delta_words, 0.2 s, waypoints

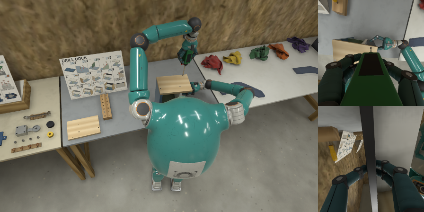R 223 1102 947, -96 -3 -29, 29 -2 -96, 9, tips 0 -14 144, 12 12 146, -12 12 146. L 221 821 946, 0 100 1, 96 -1 29, 35, tips 0 26 144, 12 -26 146, -12 -25 146. Base. Camera 1235, 5 81 58, 100 -7 0

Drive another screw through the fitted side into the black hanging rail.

R up 1 tipaway 0 close 9t500538475i500463475m500469481 L left 1 down 16 away 1 tipleft 1 close 14t500457475i500535484m500535484 B500500500
